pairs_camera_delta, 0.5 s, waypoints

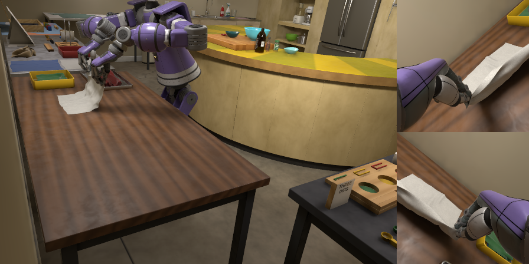R -538 -307 1544, -8 91 41, -81 18 -55, 0, tips 14 36 126, 24 47 125, 7 50 126, -10 43 55. L -417 -216 1362, -9 91 41, 93 -7 35, 0, tips 16 -42 125, 25 -48 125, 6 -48 125, -10 -44 55. Base. Camera 1409, 8 -91 -41

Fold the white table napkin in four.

R: position x=-22 y=+22 z=+1 thumb thumb_x=+2 thumb_y=+16 thumb_z=-6 index index_x=-3 index_y=-5 index_z=-2 middle middle_x=-1 middle_y=-7 middle_z=-4 ring ring_x=+0 ring_y=+0 ring_z=+0 | L: position x=-21 y=+24 z=+1 rotation rx=+0.0 ry=+0.1 rz=-0.1 thumb thumb_x=+0 thumb_y=-12 thumb_z=-4 index index_x=-2 index_y=+6 index_z=-2 middle middle_x=+0 middle_y=+5 middle_z=-3 ring ring_x=+0 ring_y=+1 ring_z=+0 | base forward=+0 left=+0 turn_left=+0.0
